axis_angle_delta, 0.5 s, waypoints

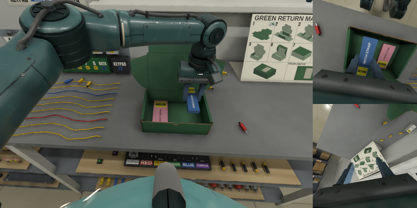R 490 -338 390, 43 -28 -86, 55 84 0, 65. L 470 -93 116, -1 1 -100, -1 100 1, 34. Base. Head 3 46. Camera 110 5 444, 70 4 -71, 6 -100 0

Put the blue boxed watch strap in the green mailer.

right position: 0.0 0.0 0.0
left position: 0.4 -2.1 -1.4; rotation: -0.55 -0.52 -0.66 0.8; gripper: 2.6
